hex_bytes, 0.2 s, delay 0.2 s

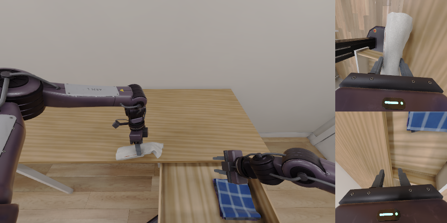R 214 552 221, -34 85 40, 0 42 -91, 38. L -134 558 299, 1 94 -34, -3 34 94, 45. Base. Head 0 45. Camera 1482, 0 71 70, 100 0 0

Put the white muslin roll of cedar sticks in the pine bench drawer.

800800800800800800A668008008008008008009BB7F67AA800800800
